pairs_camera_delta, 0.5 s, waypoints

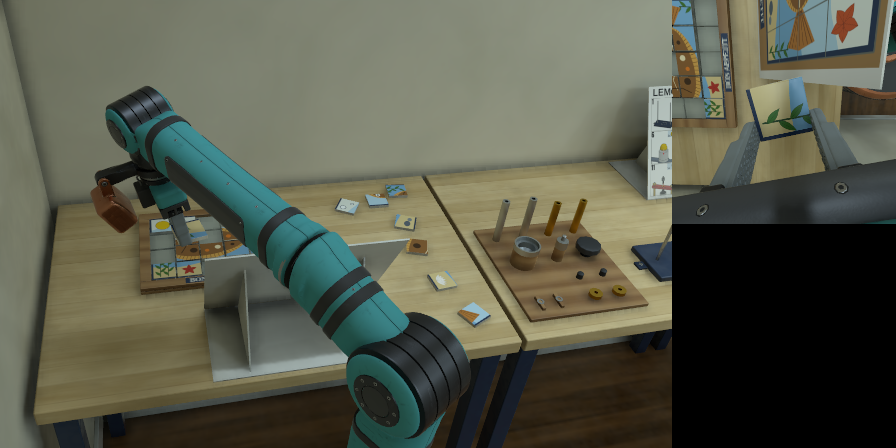R -271 8 1170, 10 73 67, 45 57 -69, 50. Base. Camera 1010, 7 -79 -61

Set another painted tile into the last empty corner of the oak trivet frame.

position x=+1 y=+0 z=+0 grip=-10 | base forward=+26 left=-131 turn_left=+0.0
